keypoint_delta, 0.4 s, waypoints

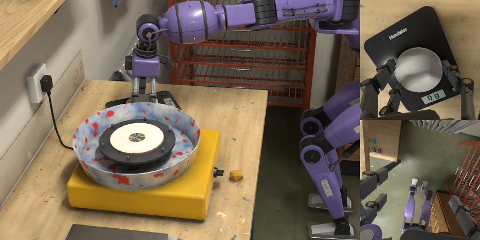R 66 747 2072, 0 100 0, 18 0 98, 128. L -153 966 1630, -14 99 -1, -8 0 100, 92. Camera 1888, -2 54 84, 100 3 0

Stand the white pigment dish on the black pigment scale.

R500500500 L500504500501500491499500509
